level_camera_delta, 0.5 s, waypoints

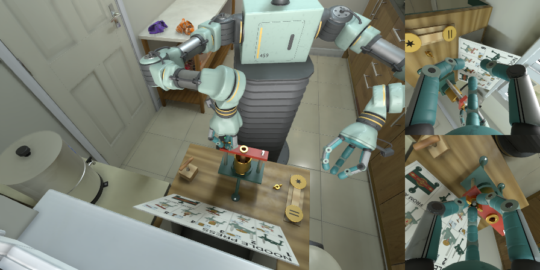R 32 536 393, 0 100 -1, 100 0 1, 12, tips 0 -14 146, 18 6 147, -8 5 142. L 348 555 291, -54 64 -55, 35 -42 -84, 31, tips 0 24 147, 21 -12 147, -21 -11 146. Base. Camera 774, -7 77 63, 100 8 0

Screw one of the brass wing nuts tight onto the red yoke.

R500504505501556500488t500506498i487497495m502498499 L499500501500500500501t500499500i500500500m500500500 B500500500
